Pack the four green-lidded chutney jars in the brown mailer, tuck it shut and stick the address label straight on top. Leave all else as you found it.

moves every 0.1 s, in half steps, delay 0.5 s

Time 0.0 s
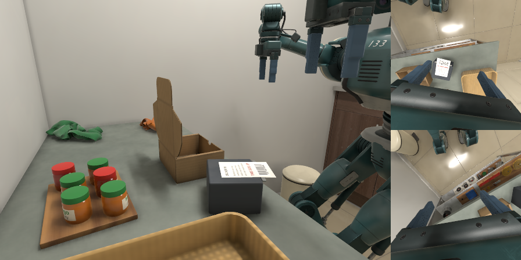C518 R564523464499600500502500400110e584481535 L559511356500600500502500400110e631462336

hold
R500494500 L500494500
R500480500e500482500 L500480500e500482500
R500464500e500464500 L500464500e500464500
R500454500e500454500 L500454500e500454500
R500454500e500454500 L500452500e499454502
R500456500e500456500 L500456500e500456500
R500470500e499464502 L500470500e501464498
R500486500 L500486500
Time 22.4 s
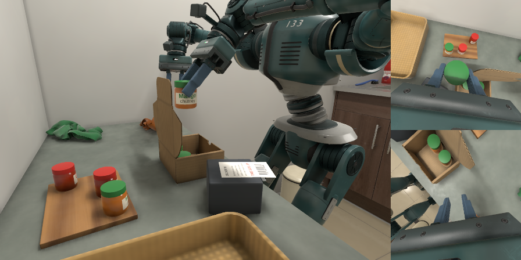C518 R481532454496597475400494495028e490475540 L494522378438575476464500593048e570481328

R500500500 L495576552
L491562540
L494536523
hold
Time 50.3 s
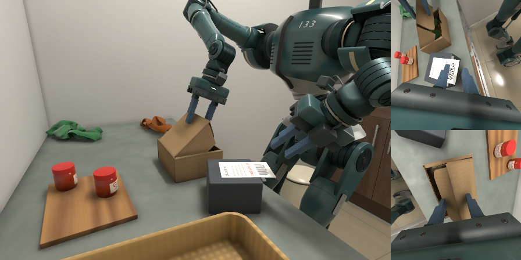C518 R501551416465592484415462463048e500461484 L546552369450571549582558501029e645495333

R528512514514500466500
R520516509516500465500 L497502500
R514520506516500465500 L497496500
R508518503513498468500 L494494500
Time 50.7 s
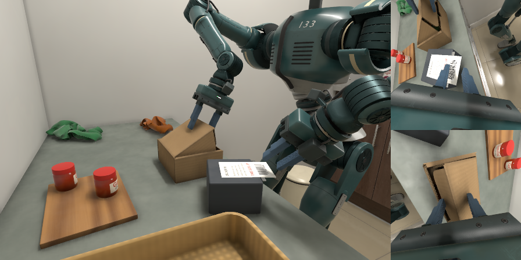C518 R502557417458589481419454464052e501462480 L541560368450571550582558501029e637493330

R503520503512500472500 L492500500
R500518500512500477500 L489498500
R500518500507500487500 L489488500
R499516499 L492474500
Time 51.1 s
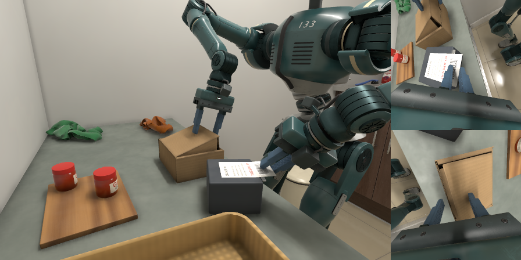C518 R507560419478597490411475461058e499465483 L539562368450571550582558501012e634493329

L492448500
R499496501500500500500 L492430500
R497472503 L497424500
R493444504500500500492 L499422504
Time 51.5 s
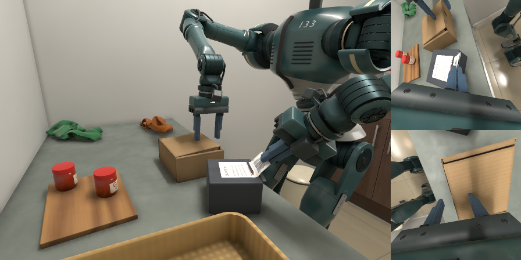C518 R509563420498600499409498460058e496473484 L537557368448569550580560501000e635493329

R481440521e501462535 L486438520500494500500
R466454539500500500482 L464460538500488500500
R447470558 L440484556500482500500
R436480572501500499484 L427500569500478500500
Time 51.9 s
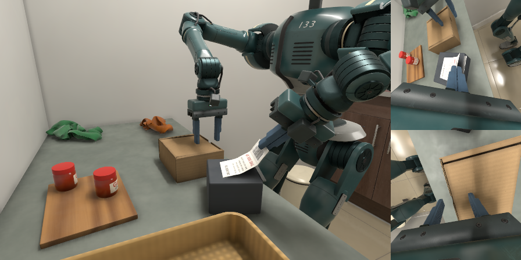C518 R509565420500600500409500460058e495475484 L535548368450571550582558501000e635492329

R431484579 L422508574500476500500
R434486579500500500484 L422508574500476500500e377456503
R433486577 L422508574500476500500
R433484577501500501484e506496569 L422508574499476501500
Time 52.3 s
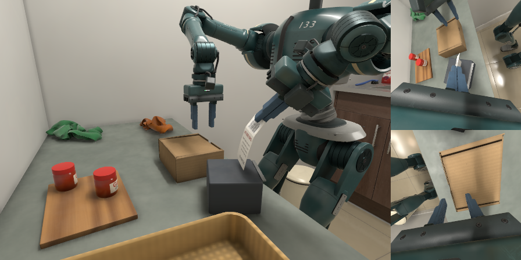C518 R505553424500600500409500460041e495468492 L532534372448571547582557504000e633490329

R433484577e509498567 L422510574500476503500
R440486570e509504558 L423508573501478501500
R461492546e507502535 L433506563501484501500
Re501500510 L449504550
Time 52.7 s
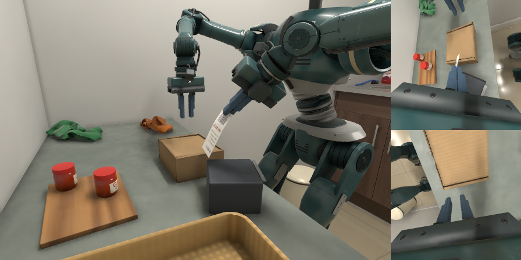C518 R491549440500600500409500459016e494468510 L516535387441571538580557518000e610482327

L471504528
hold
hold
R500500500
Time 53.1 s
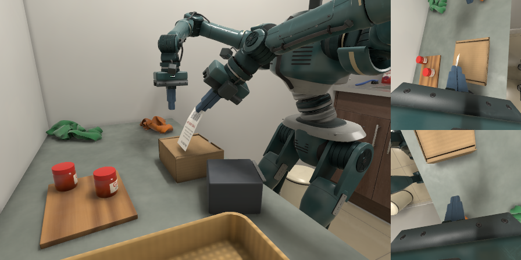C518 R477546456500600500409499459000e495468525 L499537404436571528576557531000e583479334

hold
hold
hold
R499500499
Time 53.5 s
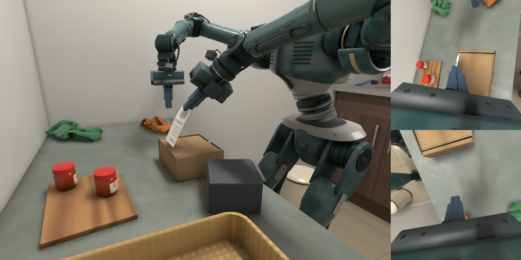C518 R475546458499600500409499459000e496468526 L492537411434571526575557533000e573479340

hold
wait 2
L492514500500498500500
L486530500
L501532504500498500500
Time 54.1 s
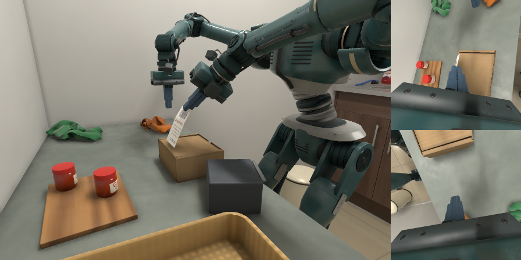C518 R475546458499600500409499459000e496468526 L492537411434571526575557533000e573479339

L521528510
L528526514
L530530513
L530536513
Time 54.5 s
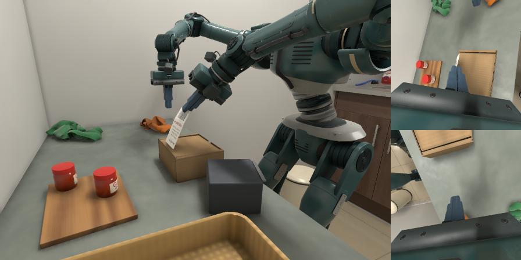C518 R475546458499600500409499459000e496468526 L491539411434571525575557534000e572480340

L527542513
L523546512e496530499
L517544509
L510526504
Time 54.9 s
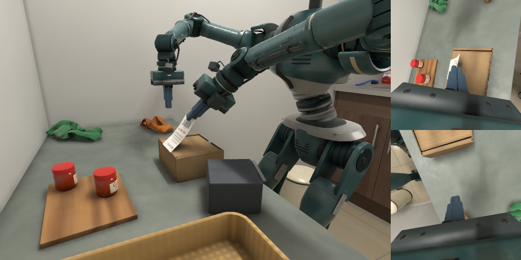C518 R475546458499600500409499459000e496468526 L495546413434571525574557534000e571486339

L504508501500500500516
hold
hold
hold
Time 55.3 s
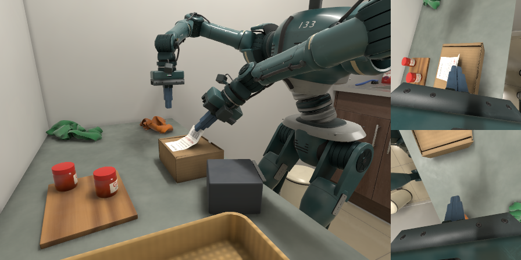C518 R475546458499600500409499459000e496468526 L500554415434571525574557534000e571493339

L501498501
L515492507
R501500493 L531482506501500499515
R513504459 L538472479504496493500
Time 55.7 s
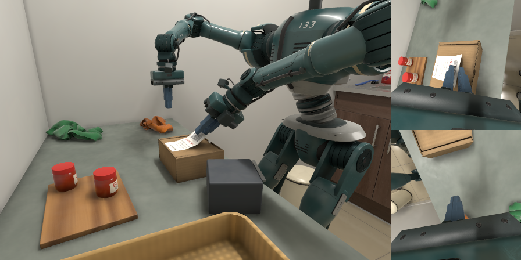C518 R475546458499600500409499459000e496468526 L501557416434571525574557534015e571495339

R523510421 L536466445507492485530
R529514401e488500408 L532462424510490479500e577442464
R531514400e494502405 L530460417513488479529e585444470
R531512403e499508408 L532458418513488479500
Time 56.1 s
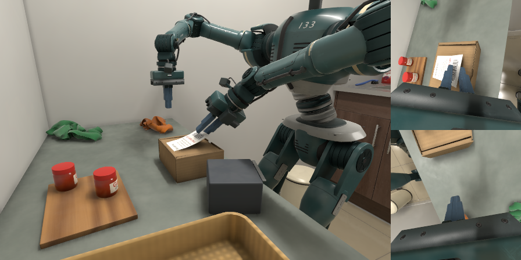C518 R475546458499600500409499459000e496468526 L503556417434571525574557534016e572495339

R531514403499500499500e504514410 L533458417510488479527
R529516407 L530456414510488479500
R529522418 L529460421511488480500
R525528434 L517476452507494487500
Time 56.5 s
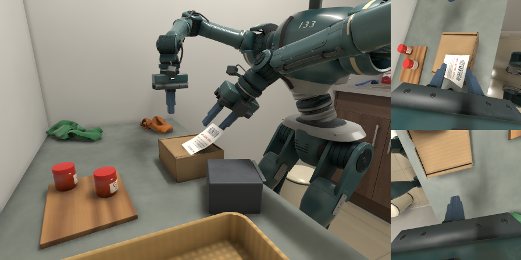C518 R480548441500600500409500459000e493468513 L511548404441577525578546542048e583487333

R520530449 L504492484503498494500
R512522472
R504508490499500501500 L500500500
R500500500
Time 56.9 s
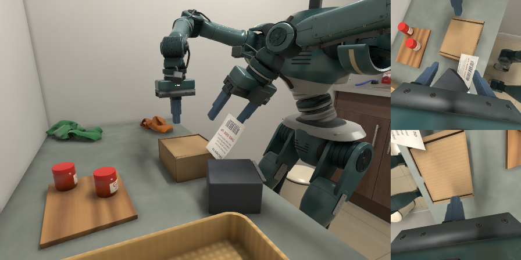C518 R486551421500600500409501460000e494471493 L518539386450582527579530553080e602480328

hold
hold
hold
R488482525 L500486506
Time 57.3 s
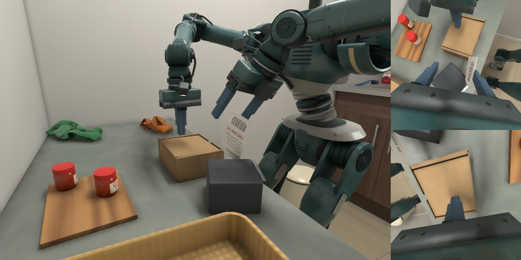C518 R490556412500600500409501460000e496476482 L519537382453583529579526555080e608480327

R477464554 L500472514500500500488
R470464575 L498460518
R472478583 L496454518499500501472
R472486589e494480582 L486458523494502503500
R474488590e499480582 L476468532490504507475
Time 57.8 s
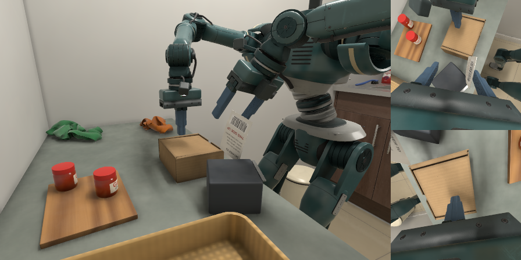C518 R490556412500600500409500460000e496476482 L519537382453584529579526555080e608480327

R472488592 L466482536487504510500
R472488592 L460494539486504511480
R471488593 L453508541484506513500e432476525
R474488585 L450520541483506511484e426480530
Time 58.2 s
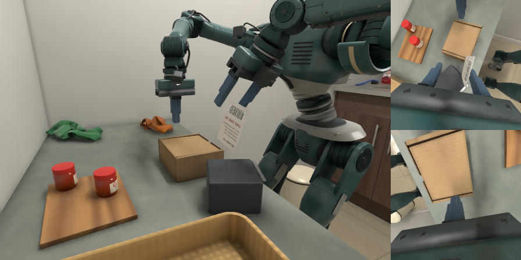C518 R484550426500600499409499460000e493471497 L519529386453583528579526555059e607477328

R485494554 L447526541483506511500e423488533
R496498518 L447528541483506514488e423494539
L450526538484504513500
L454524539486504511500
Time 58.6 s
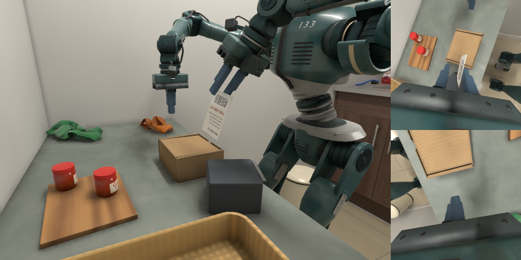C518 R478547446500600499409499459000e494468516 L512525393448583522579536550025e596472331

R499500499 L457518536489504508500
L466514531493502507500
L480508517
hold
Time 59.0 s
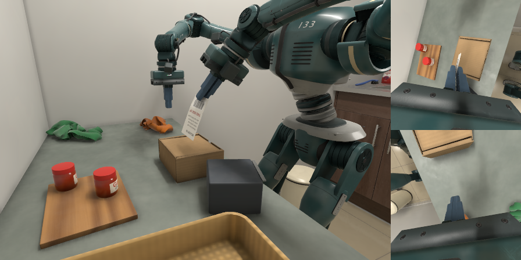C518 R475546458500600499409499459000e496468526 L501530402442580514577549541000e580468339

L500498500
hold
L501502501
L507516504499500499500
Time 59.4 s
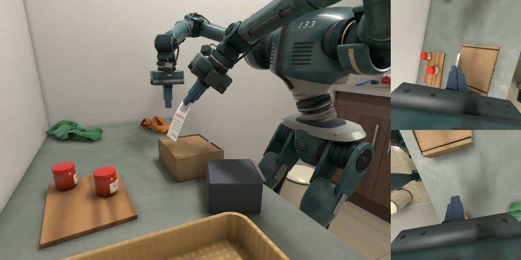C518 R475546458500600499409500460000e496468526 L492534410437577509575557535000e567470346

L513532507496500499500
L510534507
R500502494 L506530503499500499500
R505510462 L511526506e493506504
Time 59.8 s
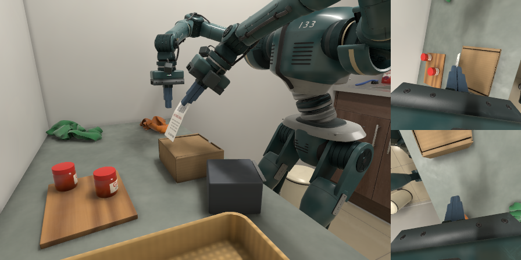C518 R475546458500600499409500460000e496468526 L491534411437577508574557535000e566470347

R508518425 L520524509
R511520408 L524526510
R511522405 L527530510
R511522408 L525532512
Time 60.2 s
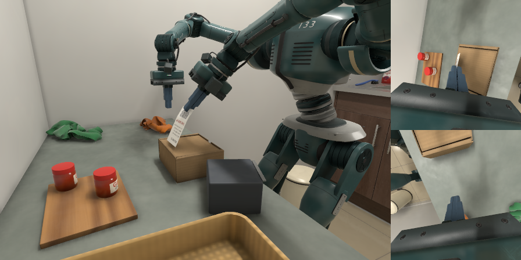C518 R475546458500600499409500460000e496468526 L493539412437577507575558533000e564473348

R511522411e502516411 L523536512
R514522408 L518538510
R515522412 L515536507
R518524429 L510530504
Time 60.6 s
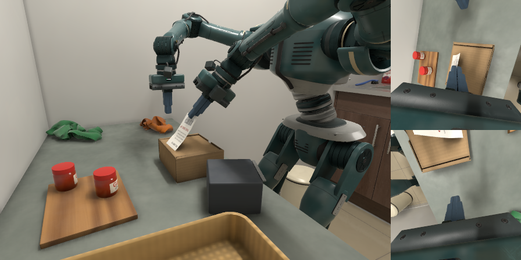C518 R476549445500600500409500459000e493470513 L496545414438578507575557533000e563475348

R522524445 L506522503
R526524452499498501500 L501514501
R526524458 L500504500
R516514473
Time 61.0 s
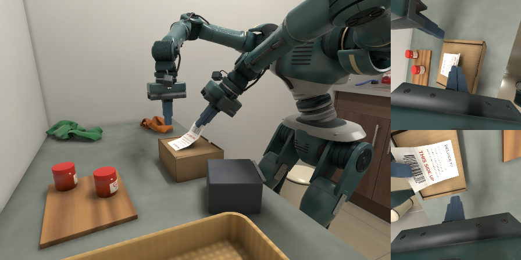C518 R479554425500600500409500460000e493474493 L501553416438578507575557533000e561481348

hold
R500500500
hold
R500502500
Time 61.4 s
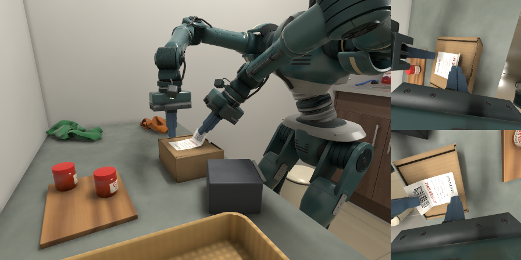C518 R483559411500600500409500459000e496479481 L503558417437578507575557533000e560485349

R501512501
R503524503
R501526501
R500522500
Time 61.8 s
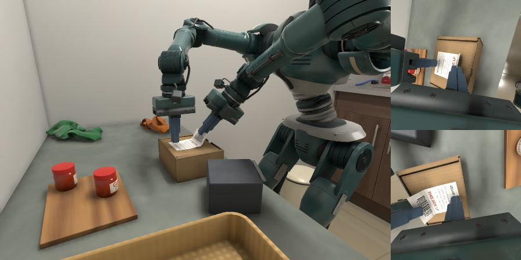C518 R485561408500600500409500459000e497481477 L503558417438578507575557533000e560485348

R500520500
L500504500501500499516
hold
hold
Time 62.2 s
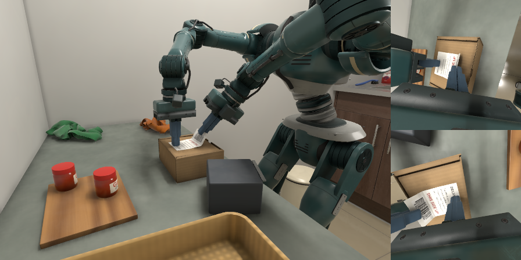C518 R485564408500600500409500459000e497482477 L503558417438578507575557533000e560485348

L499500499
L500500500500500500503
L514498506
L528496512e499492501
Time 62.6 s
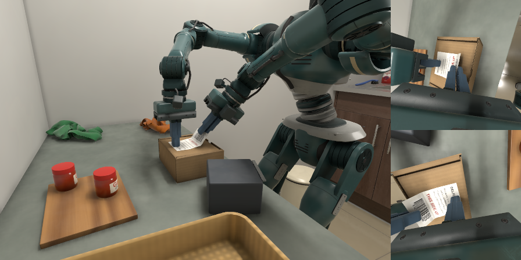C518 R485564408499600499409499459000e497483477 L503558417437578507575557534009e561485348

L532496513
L532494507499500499516
L533482476503494492500
L532468441509490486522
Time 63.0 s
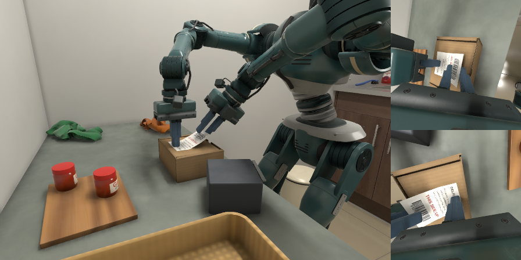C518 R485564408499600499409499459000e497483477 L503558417437577507575557534019e561485348

L529462418511488480500e590454443
L526460410512486477521e601452446
L526456404512484477500e609460451
L529456404513486479521e611474461
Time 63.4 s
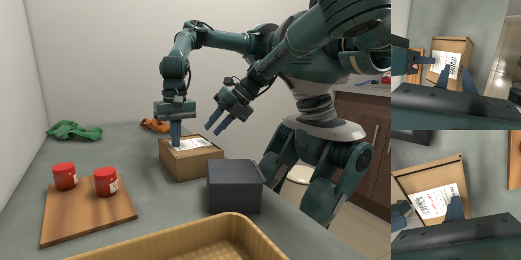C518 R485564408499600499409499459000e497483477 L511556419438578507575557534032e561484348

L526456407513486479500
L523458413511486480500
L515474444506492486500
hold
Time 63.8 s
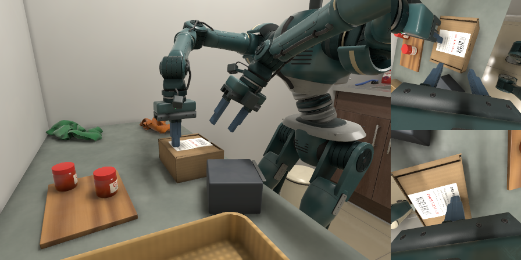C518 R485564408499600499409499459000e497483477 L518547401449586508578542546063e578476337

hold
hold
hold
hold
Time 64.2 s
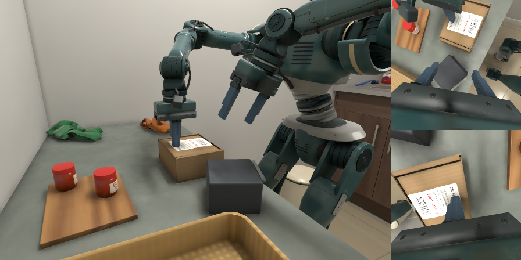C518 R485564408499600499409499459000e497483477 L524538383460591511578527557080e601473330

L497502497
L496502496
hold
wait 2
R506502503501498499500
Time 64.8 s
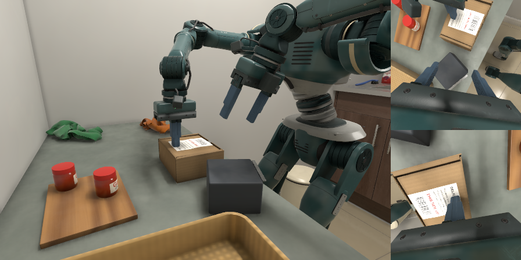C518 R485564408499600499409499459000e497483477 L524537382461592511578526557080e602473330

R515490507501496499500
R541492519
R558500527500498500500e497470523 L501500501
R544516522
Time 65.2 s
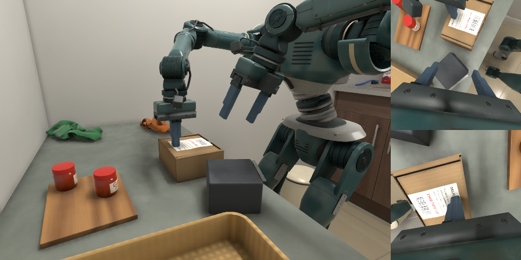C518 R485564408499600499409499459000e497483477 L523537382461592511578526557080e602473330

R514522509
R501518501
R501514501
R507502504
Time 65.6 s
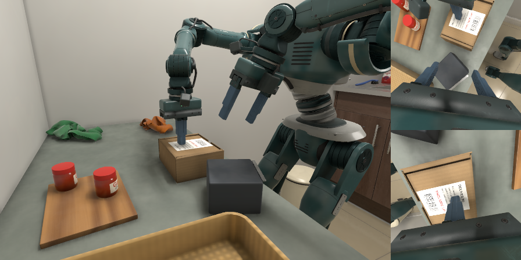C518 R492563411500600500410500457000e496480479 L523538381461592511578526557080e602473330

R518490510
R542492520
R556500526
R541516519
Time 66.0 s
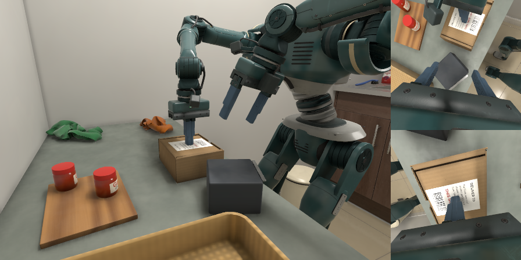C518 R495564413499600500410499457000e496478481 L523538382461592511578526557080e602473330

R514522506
R500516500
R500516500
hold
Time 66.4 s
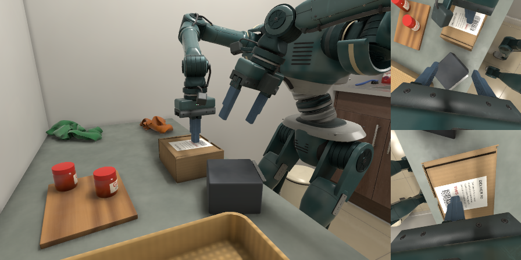C518 R502563416500600500410500457000e496476482 L523538381462592511578526557080e602473330

hold
R500500500
R501482501500500500515
R499448507
R493422518500500500531
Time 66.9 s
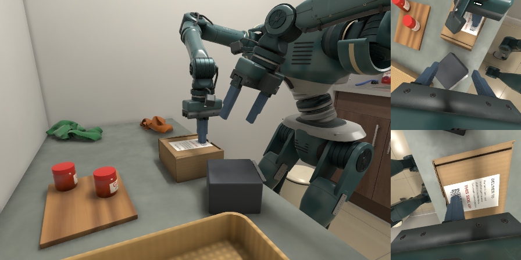C518 R505565418499600500410499457000e496475483 L523538382461592511578526557080e602473330

R485426542e500452554
R480444565501500499532e497460574
R474456582e496470590
R471462590500500500530e499478599
R472464595e505482602
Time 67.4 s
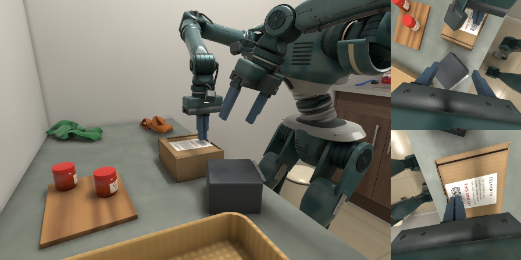C518 R505560418499600500410499457006e496472485 L523538381462592511578526557080e602473330

R472464595501500499528e510486599
R471464596
R474468587
R484480555
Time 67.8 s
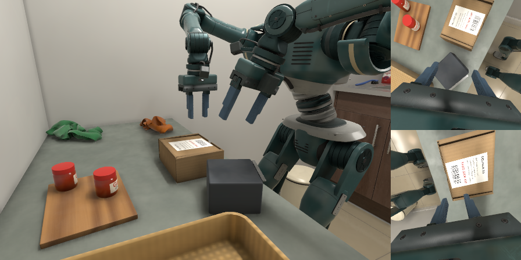C518 R501547431500600500410500457042e495464500 L523538381462592511578526557080e602473330

hold
R499500499
R499502499
hold
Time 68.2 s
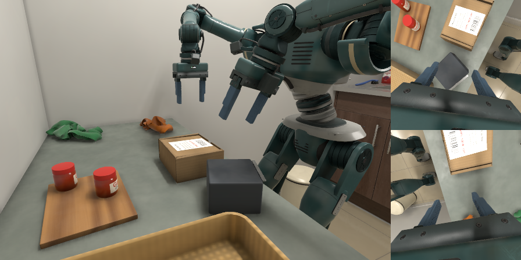C518 R495538451500600499410499457078e498461523 L523538381461592511578526557080e602473330

hold
hold
hold
hold
